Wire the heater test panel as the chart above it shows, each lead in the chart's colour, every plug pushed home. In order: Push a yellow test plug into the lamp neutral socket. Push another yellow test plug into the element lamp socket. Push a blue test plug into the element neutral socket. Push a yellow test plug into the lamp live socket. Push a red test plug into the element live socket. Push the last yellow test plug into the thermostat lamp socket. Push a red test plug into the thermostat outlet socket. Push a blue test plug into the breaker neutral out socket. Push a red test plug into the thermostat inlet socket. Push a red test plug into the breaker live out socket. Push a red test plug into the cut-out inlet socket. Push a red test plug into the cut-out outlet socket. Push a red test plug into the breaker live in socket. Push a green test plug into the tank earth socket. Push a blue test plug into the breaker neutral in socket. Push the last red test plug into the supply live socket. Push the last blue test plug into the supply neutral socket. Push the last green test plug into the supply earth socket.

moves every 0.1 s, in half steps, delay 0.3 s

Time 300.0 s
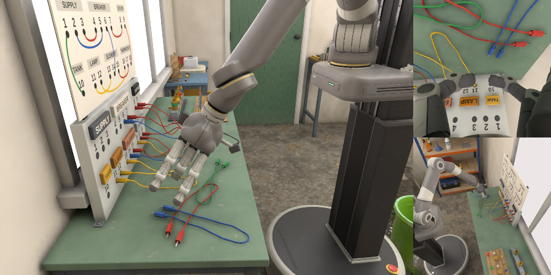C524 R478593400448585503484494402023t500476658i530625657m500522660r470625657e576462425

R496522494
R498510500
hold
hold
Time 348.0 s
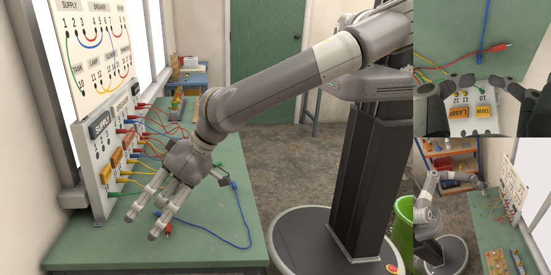C524 R472600388448584511468493405022t500476658i530625657m500522660r470625657e598506398

hold
hold
R492516504500496498500
R484536507500492498500
R482546507502492500500
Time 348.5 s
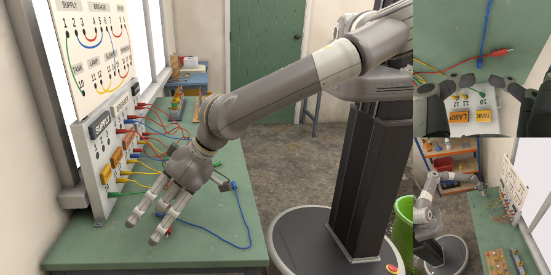C524 R471602388448584511468493405022t500476658i530623658m500522660r470625657e597507398

R484546507502492500500
R494536504
R498524502
R500512500
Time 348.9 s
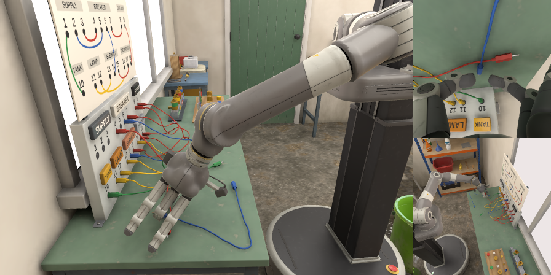C524 R468610389448585510473495404022t500476658i530623658m500522660r470625657e592511400

Ri500498501
hold
Rt500504500i500500499m500496500
Rt500505500m500495500
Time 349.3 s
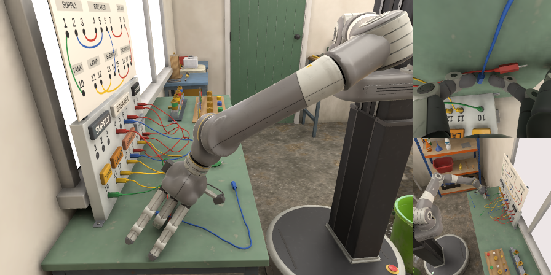C524 R467614389448585508474493404022t500476658i530624657m500522660r470625657e591513400

Rm500495500
Rt500504500m500495500
Rt500503500m500495500
Rt500503500m500495500
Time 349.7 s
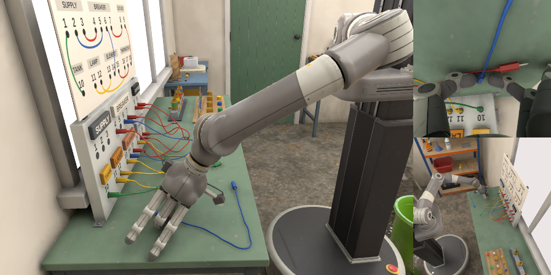C524 R467614389448585507474493404015t500479658i530622659m500518660r470625657e591512400

Rt500504500m500495500
Rt500504500m500495500
Rt500503498i500502498m500494497
Rt500511494i500499501m500482489r500496503
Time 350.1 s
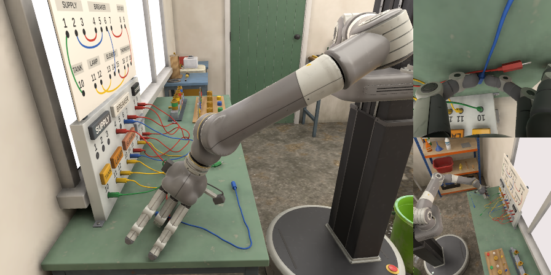C524 R467614389448585507474493404007t500482658i530622659m500513660r470625657e591512400

Rt500518488i500495504m500472479r500493506
Rt500520487i500491507m500469477r500492507
Ri500489508r500492506
Rt500521486i500489508m500469477r500492506
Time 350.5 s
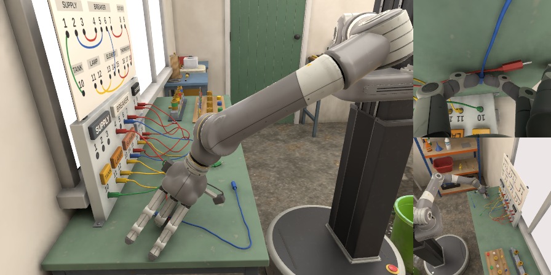C524 R467614389448585507474493404006t500483659i530622659m500512661r470622659e591512400

Rt500522485i500490508r500492506
Rm500469477r500492505
Ri500491507r500492505
Rm500468476r500496502
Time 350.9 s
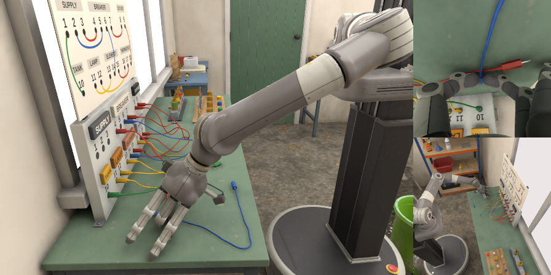C524 R467613388447585506475491404005t500483660i530617663m500511661r470613667e591511400

R502502508r500495503
R502494508
R502476504r500495503
R504456500506498500500
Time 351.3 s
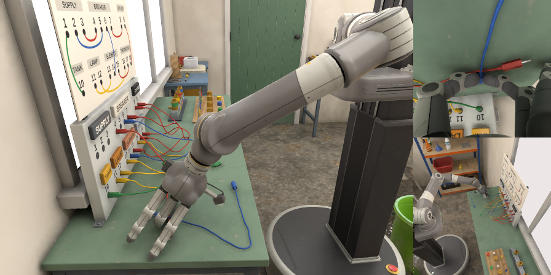C524 R467613388448585506475491404005t500483660i530618663m500512661r470605672e591511400

R512432491506492500500t500521486i500496503m500470478
R523414487506486500500t500518488i500496502m500474482r500497501
R531404485504480498500t500514491i500496502m500479487r500496502
R530404493506478498500t500515490i500498501m500478486r500497501
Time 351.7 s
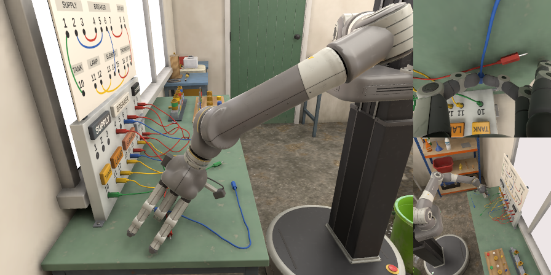C524 R468606389448585508476494403005t500483660i530609670m500512661r470600674e594505399

R519412517506480498500t500517489i500496502m500475484r500498501e521414517
R504424544504482498500t500519487i500496502m500473481r500499500
R487434575504488498500t500520486m500470478r500499500
R474442599504492500500t500522485i500497501m500468476
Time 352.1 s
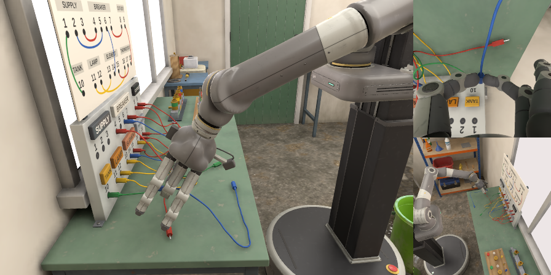C524 R474585387447585503491498400005t500483660i530605672m500512661r470597676e601487401

R467446607504492500500i500497501r500498500
R465448611504494498500i500497501r500499500
R461452610504496498500t500522484i500496502
R457458608504498500500
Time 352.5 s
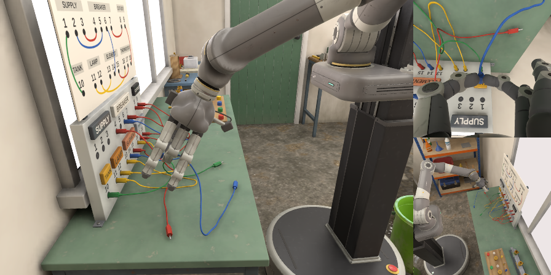C524 R471571404447585500501500400005t500483660i530600674m500511661r470595676e597470409

R453468602506502500500
R450482592506504500500
R449506570504502500500t500521485i500498500m500470477
R450526550504502500500t500518488i500497501m500474482r500497501
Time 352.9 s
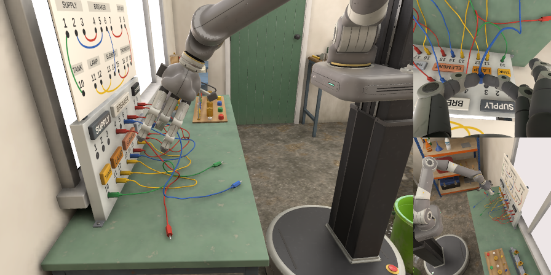C524 R463561428448585501504503400005t500483660i530596676m500511661r470594676e587462418

R453540528t500514491i500495502m500479487r500494502
R458546508t500513491m500481488r500496502
R464538502t500515490i500499500m500478486r500501500
R472526501t500517489i500502499m500475484
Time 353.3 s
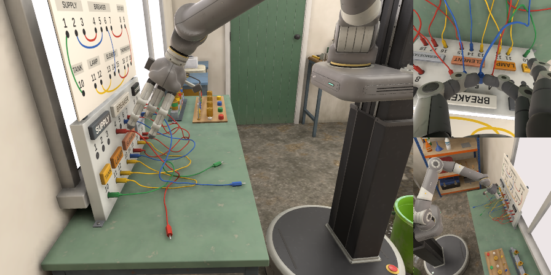C524 R452564443448585505502507400005t500483660i530593677m500511661r470593677e575467422

R480512499t500516489m500476484
R488504497t500514490i500501500m500479486
Rt500512492m500483489
Ri500501500m500482489
